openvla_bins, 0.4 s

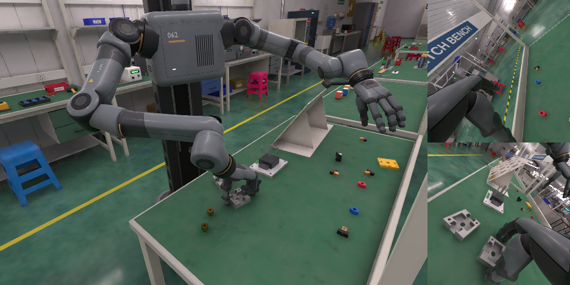R 76 157 695, 5 89 46, 85 -28 44, 70, tips 17 3 124, 27 90 125, 6 90 125, -13 40 67. L 477 -52 690, 30 94 15, 11 -19 98, 96, tips 17 13 122, 29 -106 123, 6 -107 125, -18 -107 121. Base. Camera 1163, -5 -89 -46

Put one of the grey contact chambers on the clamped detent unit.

128 132 130 128 128 128 186 128 128 128 128 128 128 128 128 128 128 128 128 128 128 128 128 128 128 255 128 128 128 128 128 128 128 128 128 128 128 128 128 128 128
